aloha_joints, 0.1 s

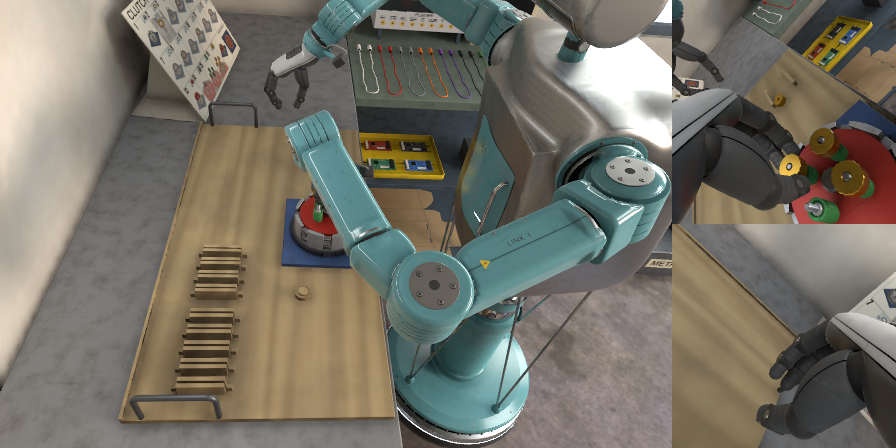R joints 114 61 -107 117 61 -64 64, 536 -271 970, 0 0 -100, 100 0 0, 26, tips 15 26 125, 24 68 125, 6 67 125. L joints 86 29 -73 98 96 -69 -29, 467 21 959, 1 0 -100, 7 100 0, 17, tips 16 -31 125, 24 -64 125, 6 -62 125. Torso joints 262. Base. Camera 508 676 1552, -8 -69 -72, -100 4 8
[1.494, 0.508, -1.271, 1.713, 1.679, -1.197, -0.512, 0.18, 0.016, -0.031, 0.125, 0.024, -0.064, 0.125, 0.006, -0.062, 0.125, 1.986, 1.070, -1.863, 2.034, 1.065, -1.112, 1.116, 0.27, 0.015, 0.026, 0.125, 0.024, 0.068, 0.125, 0.006, 0.067, 0.125, 0.262, 0.000, 0.000, 0.000]

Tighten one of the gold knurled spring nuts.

[1.506, 0.370, -1.245, 1.465, 1.873, -1.445, -1.045, 0.02, 0.016, -0.044, 0.121, 0.023, -0.058, 0.123, 0.006, -0.056, 0.123, 1.986, 1.071, -1.863, 2.034, 1.065, -1.112, 1.115, 0.27, 0.014, 0.027, 0.125, 0.024, 0.068, 0.125, 0.006, 0.068, 0.125, 0.262, 0.000, 0.000, 0.000]
